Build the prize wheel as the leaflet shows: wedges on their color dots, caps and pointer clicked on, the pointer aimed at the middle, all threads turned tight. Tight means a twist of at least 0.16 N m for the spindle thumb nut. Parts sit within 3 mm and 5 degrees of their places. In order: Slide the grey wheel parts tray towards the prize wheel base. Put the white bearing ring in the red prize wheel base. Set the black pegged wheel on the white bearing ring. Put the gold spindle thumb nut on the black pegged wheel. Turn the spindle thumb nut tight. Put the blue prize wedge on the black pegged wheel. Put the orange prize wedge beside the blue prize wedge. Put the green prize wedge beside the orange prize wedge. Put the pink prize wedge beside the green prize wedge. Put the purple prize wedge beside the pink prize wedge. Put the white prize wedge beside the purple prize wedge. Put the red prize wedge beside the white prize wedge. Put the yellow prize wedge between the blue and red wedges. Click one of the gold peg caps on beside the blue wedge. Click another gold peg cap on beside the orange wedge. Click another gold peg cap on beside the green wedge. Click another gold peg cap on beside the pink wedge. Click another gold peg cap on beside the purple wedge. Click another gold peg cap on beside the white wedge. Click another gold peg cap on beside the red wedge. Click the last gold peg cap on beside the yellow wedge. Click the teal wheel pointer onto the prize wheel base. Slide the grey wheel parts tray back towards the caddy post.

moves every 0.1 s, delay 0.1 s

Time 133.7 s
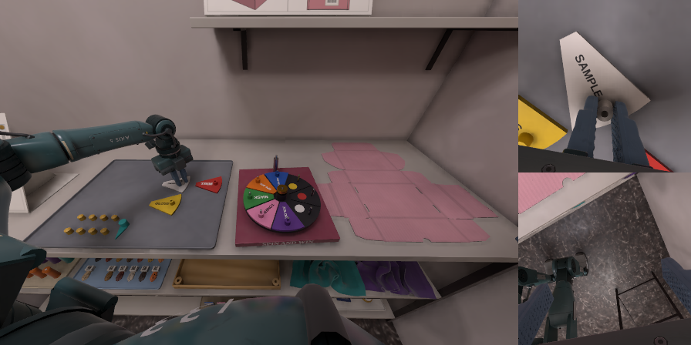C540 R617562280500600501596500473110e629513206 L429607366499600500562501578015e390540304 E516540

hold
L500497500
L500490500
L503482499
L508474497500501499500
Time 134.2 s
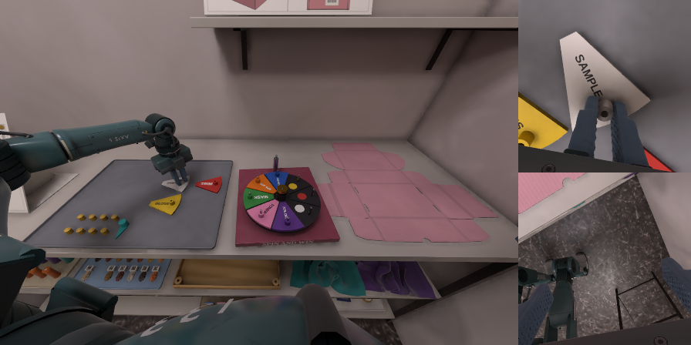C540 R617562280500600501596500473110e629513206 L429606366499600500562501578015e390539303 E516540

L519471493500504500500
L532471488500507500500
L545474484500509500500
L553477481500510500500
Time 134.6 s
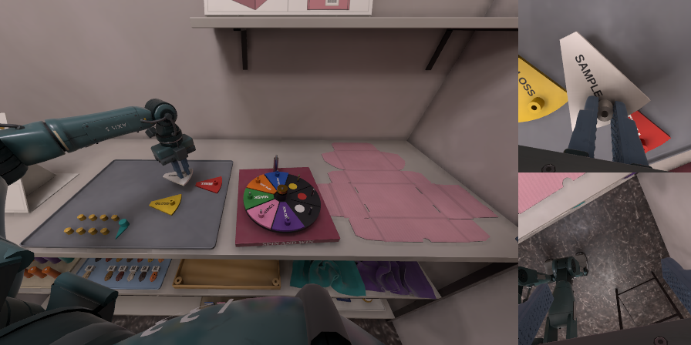C540 R617562280500600501596500473110e629513206 L437595363500600500566500575015e391536304 E516540

L558481478500511500500e521489518
L560484477500511500500
L560486478499511500500
L561488477499512499500
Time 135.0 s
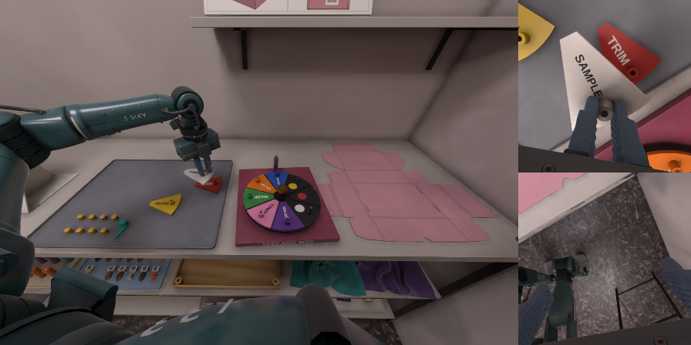C540 R617562280500600501596500473110e629513206 L460586354499600501577500564015e399532311 E516540

L561490477500512499500
L561492477500511500500
L561494478500511500500e547492519
L561496478500512499500e550492516
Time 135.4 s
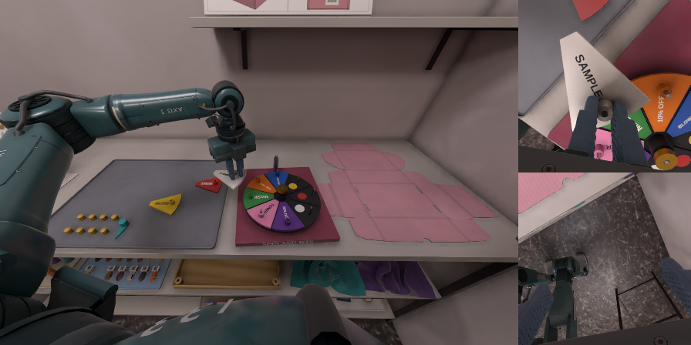C540 R617562280500600501596500473110e629513206 L486581345499600500587501550015e416530321 E516540

L562498477500512499500e553495513
L562501477500512499500e557499510
L558505478500511500500e553499505
L553507480500510500500e550501501
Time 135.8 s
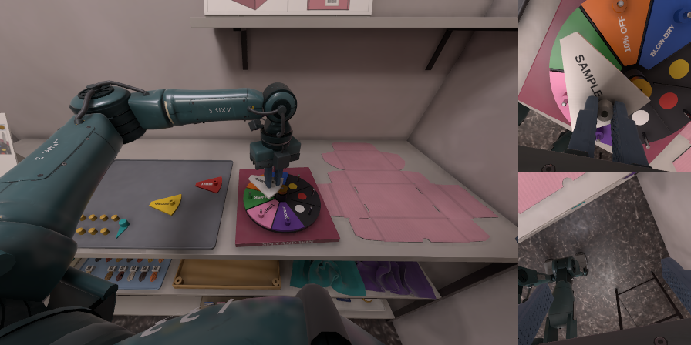C540 R617562280500600501596500473110e629513206 L512581335500600500594500534015e438528327 E516540

L545509483500508499500
L536511487500507499500
L524513491500505499500
L514513495500503500500
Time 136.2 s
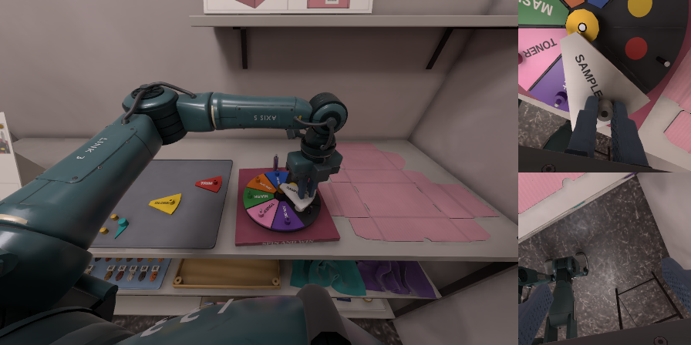C540 R617561280500600501596500473110e629513206 L532584328500600500598500522015e457529326 E516540

L507509498
hold
hold
hold
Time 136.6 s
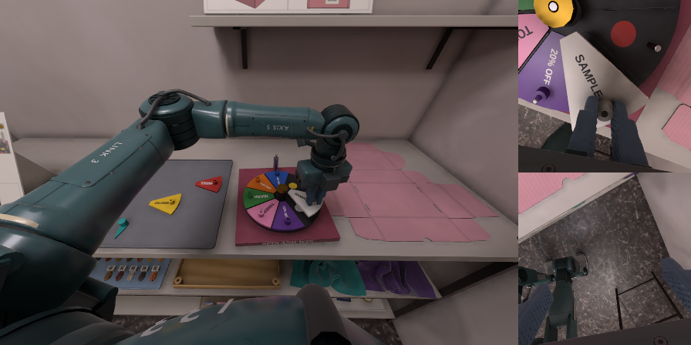C540 R617561280500600501596500473110e629513206 L536588326500600500598500520015e461531326 E516540

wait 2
L499502500
L499504500500501500500
L500506500
L500506500
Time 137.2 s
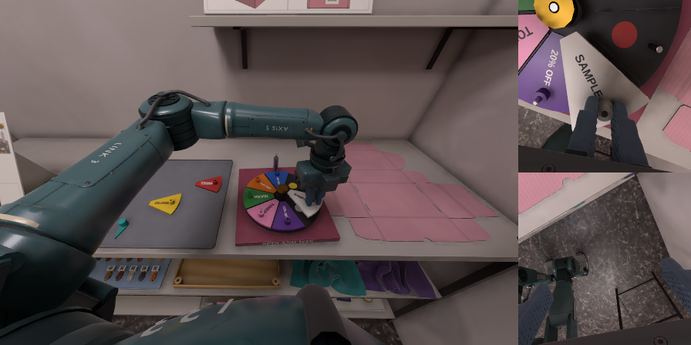C540 R617561280500600501596500473110e629513206 L535588327500600500598500519015e461531326 E516540

L500506500
L500505500
L500505500
L500506500
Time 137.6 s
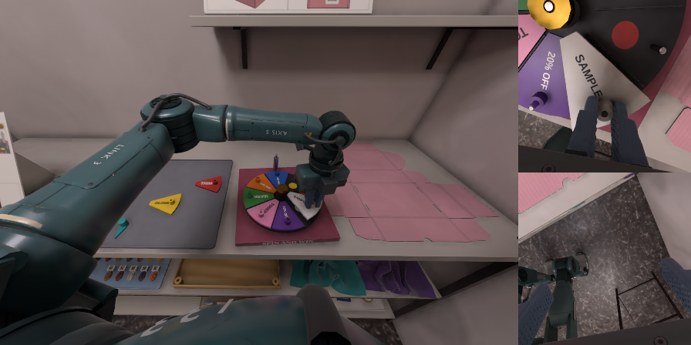C540 R617561280500600501596500473110e629513206 L535591327500600500598500519015e461532326 E516540

L500506500
L500506500
L500506500
L500506500
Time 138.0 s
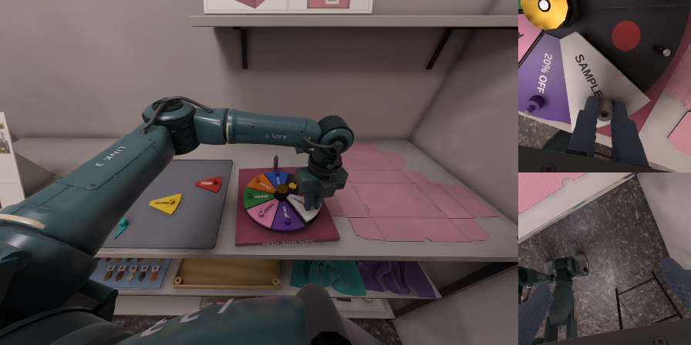C540 R617561280500600501596500473110e629513206 L535593327500600500598500519015e461534326 E516540

L500506500
L500505500
L500505500
L500506500
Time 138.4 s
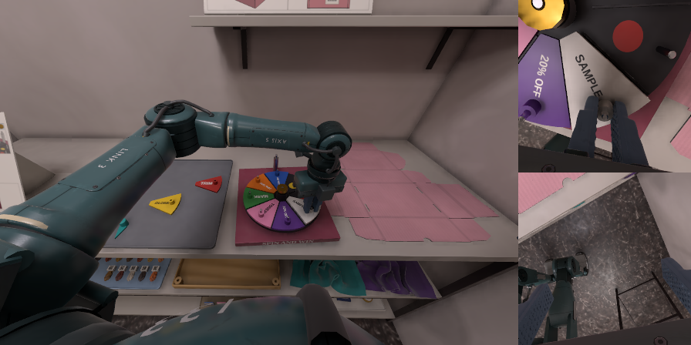C540 R617561280500600501596500473110e629513206 L535596327500600500598500519015e461535326 E516540

L500506500
hold
hold
L500501500500500500514
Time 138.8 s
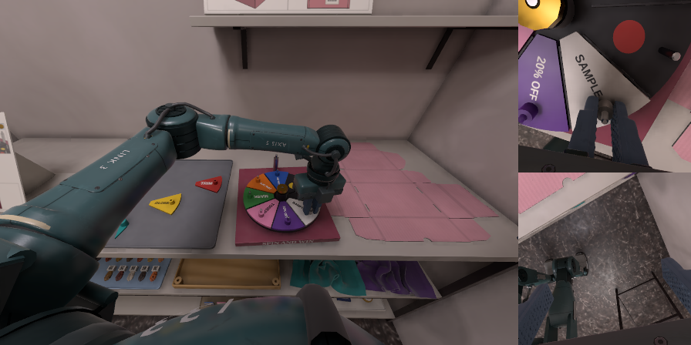C540 R617561280500600501596500473110e629513206 L536598327500600500598500519015e461536326 E516540

hold
hold
hold
hold
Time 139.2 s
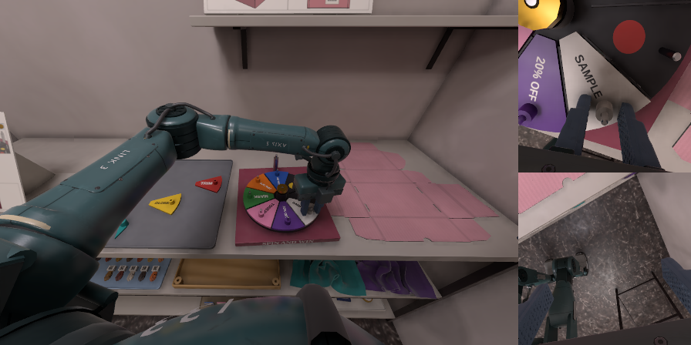C540 R617561280500600501596500473110e629513206 L535598327500600500598500519029e461536326 E516540

L500496500
L500490500
L497481502500499500500
L492474504
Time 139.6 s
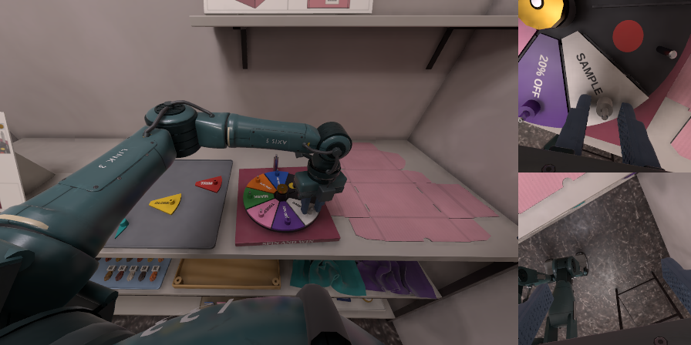C540 R617561280500600501596500473110e629513206 L535595326500600500598500519029e461535326 E516540

L481471510500497500500
L468473517500494500500
L455480523500491500500
L447489527500490500500
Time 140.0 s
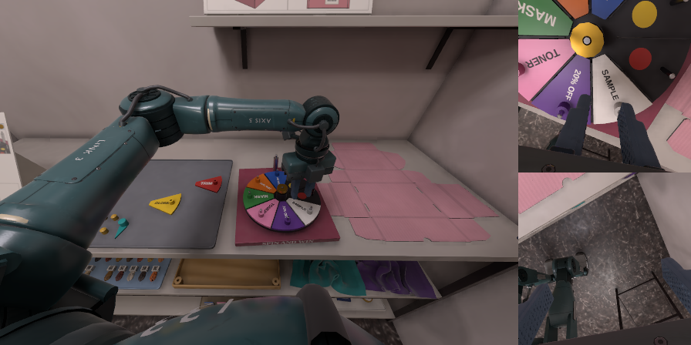C540 R617561280500600501596500473110e629513206 L525584332500600500597500525029e453529327 E516540

L443498529499490500500
L442503530499489500500
L443506530500489501500e454501491
L443507530500489501500
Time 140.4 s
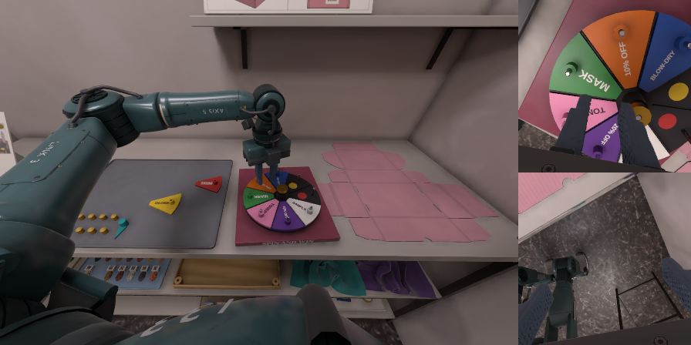C540 R617561280500600501596500473110e629513206 L502583344500600500592500540029e431530326 E516540

L443508530500490500500
L442512530500490500500
L446513529500490501500
L452514525500491501500
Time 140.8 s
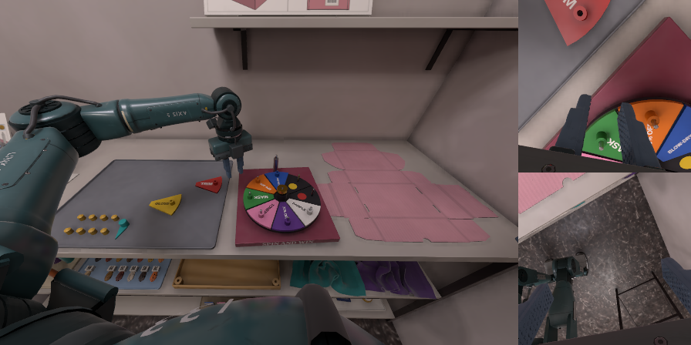C540 R617562280500600501596500473110e629513206 L477588356500600500585500553029e414532320 E516540

L461516520501493500500
L468517516501494500500
L479516511500496500500
L489513506500498500500
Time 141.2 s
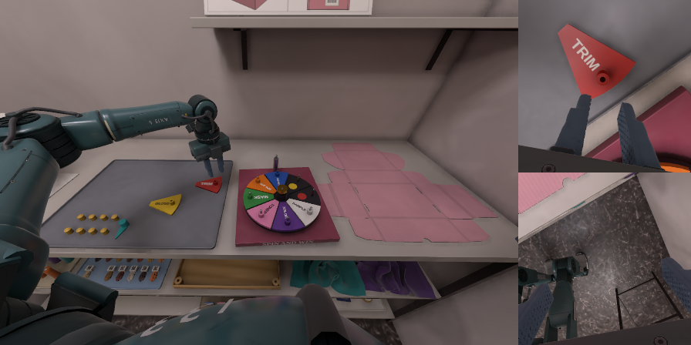C540 R617562280500600501596500473110e629513206 L462595364500600500579500562029e405536316 E516540

L496509503
hold
hold
hold
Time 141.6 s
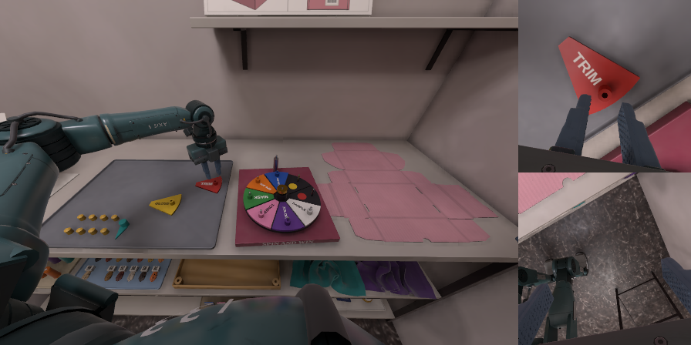C540 R617562280500600501596500473110e629513206 L460598365500600500578500562029e404537315 E516540

hold
L500501500
L500508500
L500515500
L500518500
L499518500
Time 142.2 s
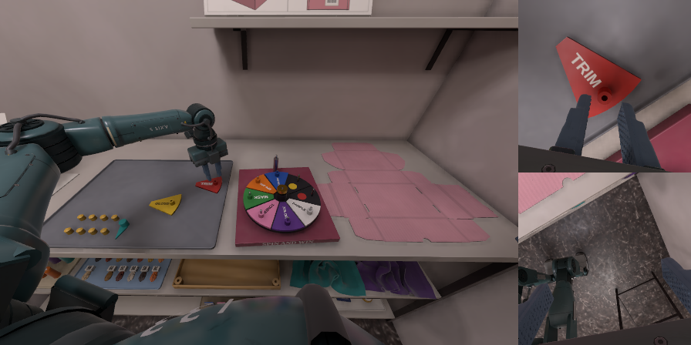C540 R617562280500600501596500473110e629513206 L460601366500600500578500562029e404539315 E516540

L500515500
L500512500e501499501
Le502499501
hold
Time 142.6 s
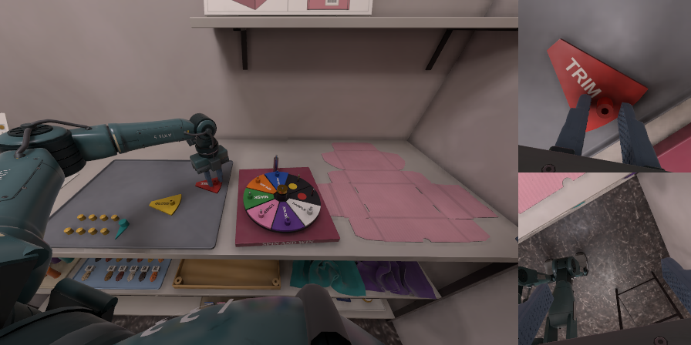C540 R617562280500600501596500473110e629513206 L460607365500600500578500562029e405540316 E516540

L500500500
hold
L500500500500500500471
hold
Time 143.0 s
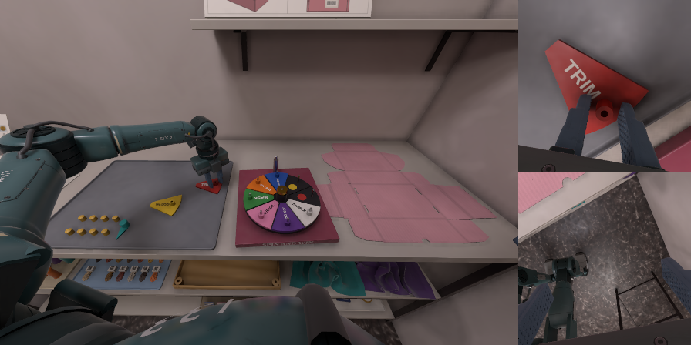C540 R617563280500600501596500473110e629514206 L460609366500600500578500562029e405541316 E516540

hold
hold
hold
hold
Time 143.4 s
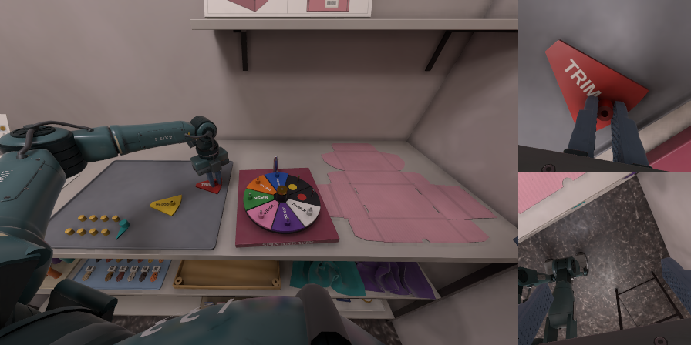C540 R617563280500600501596500473110e629514206 L460608366500600500578500562015e405541316 E516540

L500499500
L500493500
L501486500
L504477499
L510471497
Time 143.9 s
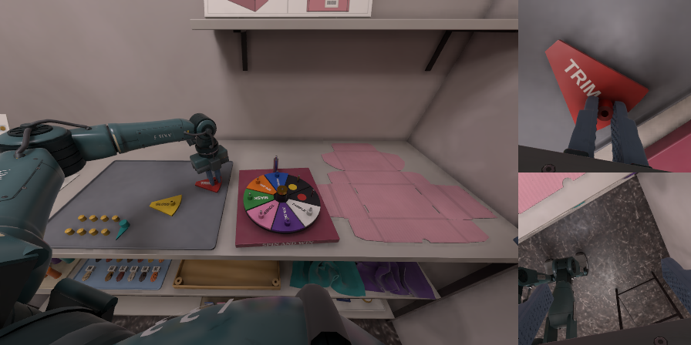C540 R617563280500600501596500473110e629514206 L460606365500600500578500562015e405540316 E516540

L524468494500499501500
L537469490
L550472487500499500500
L556476485500498500500e537486516
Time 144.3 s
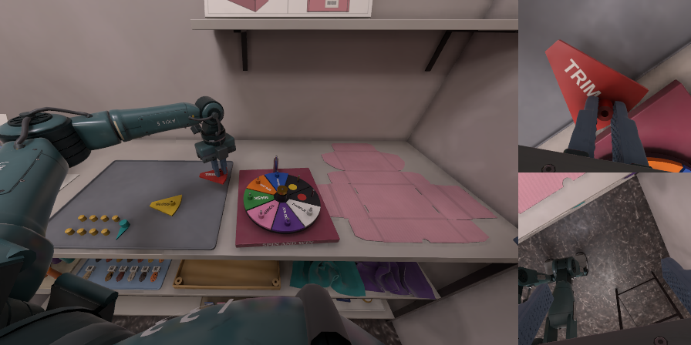C540 R617563280500600501596500473110e629514206 L469593363499600500578500563015e409536318 E516540

L561480484e542485515
L562483483500498500500
L563487483
L563492484500498499500
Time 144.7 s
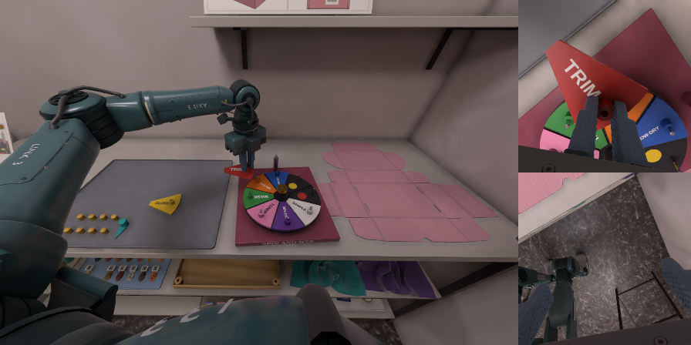C540 R617562280500600501596500473110e629513206 L494583357499600500576500565015e426529325 E516540

L563497483
L562500483500499499500
L558504484500499500500
L552507487500498500500
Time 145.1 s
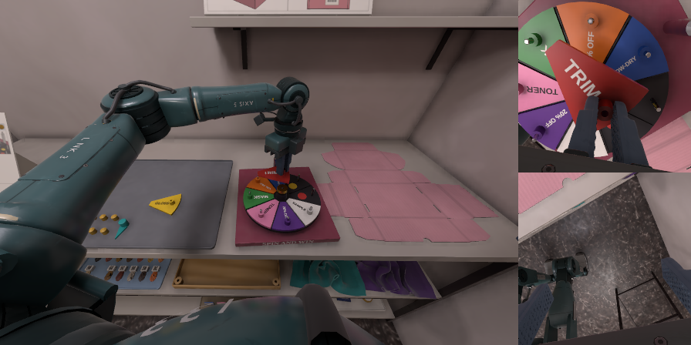C540 R617562280500600501596500473110e629513206 L520581350500600500575500567015e449528327 E516540

L542511489
L531512492
L520512495
L511510497
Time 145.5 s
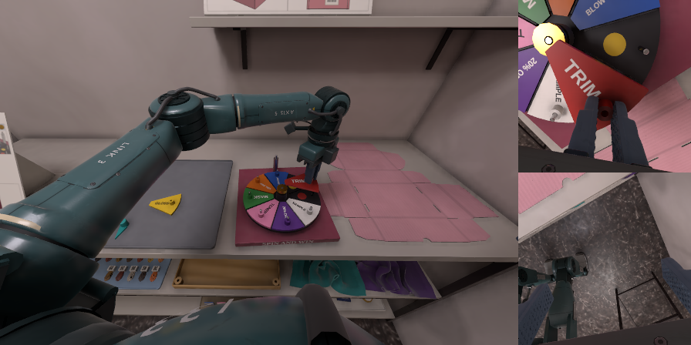C540 R617562280500600501596500473110e629513206 L539585345499600500573501568015e467530324 E516540

L504506499
L501502500
hold
hold
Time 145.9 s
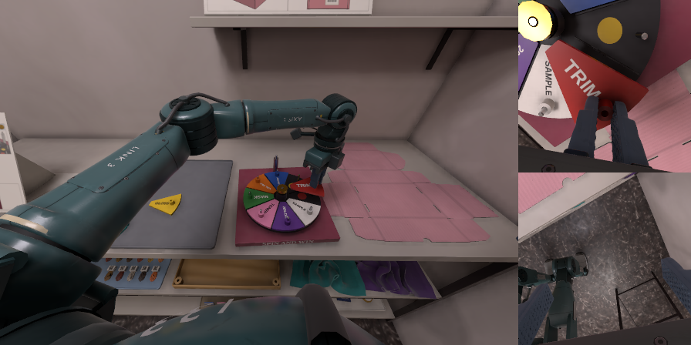C540 R617562280500600501596500473110e629513206 L542588344500600500573500568015e470532324 E516540

L500501500
L500503500
L500505501
L500505501
L500506500
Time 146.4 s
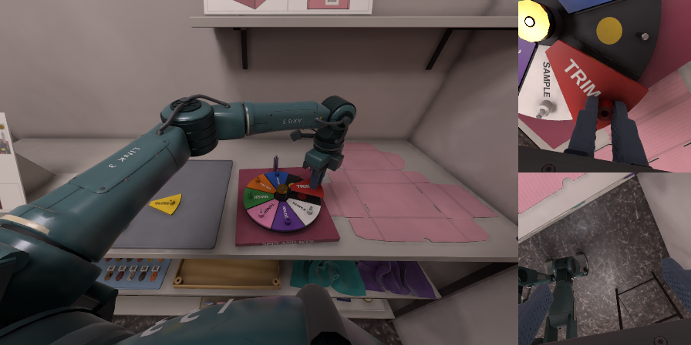C540 R617562280500600501596500473110e629513206 L542589344500600500573500568015e470533324 E516540

L500506499
L500506500
L500506500
L500506500
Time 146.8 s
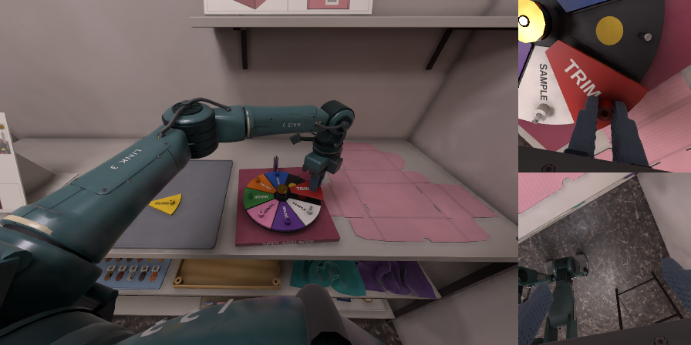C540 R617562280500600501596500473110e629513206 L542592344500600500573500568015e470534324 E516540

L500506500
L500505500
L500505500
L500506500
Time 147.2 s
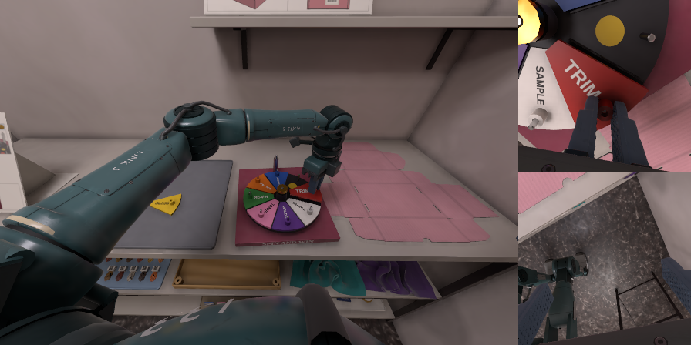C540 R617562280500600501596500473110e629513206 L542594344500600500573500568015e470535324 E516540

L500506500
L500506500
L500506500
L500506500
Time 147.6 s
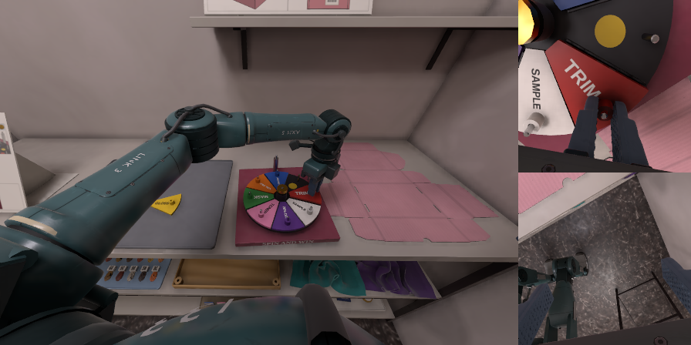C540 R617562280500600501596500473110e629513206 L542597344500600500573500568015e470536324 E516540

L500504500
hold
hold
L500500500500500500514
hold
